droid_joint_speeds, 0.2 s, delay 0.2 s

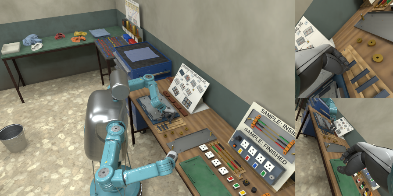R joints 100 106 -74 105 137 -72 -58, 391 -437 191, 15 21 -97, 55 79 26, 22, tips 15 29 124, 22 65 125, 4 65 125. L joints 102 26 -94 119 51 -97 106, 504 79 58, 0 0 -100, -97 -25 0, 0, tips 15 -39 124, 22 -51 125, 4 -52 126. Torso joints 202. Base. Camera 173 -1203 1198, 10 81 -57, 99 -15 -4

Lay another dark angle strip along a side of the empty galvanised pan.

[0.00, 0.00, 0.01, -0.01, 0.00, -0.01, 0.00, 0.77, 0.000, 0.000, 0.000, 0.000, 0.000, 0.000, 0.000, 0.000, 0.000, 0.10, 0.94, -0.05, 0.33, -0.15, 0.36, -0.48, 1.00, 0.000, 0.000, 0.000, 0.000, 0.000, 0.000, 0.000, 0.000, 0.000, -0.004, 0.000, 0.000, 0.00]
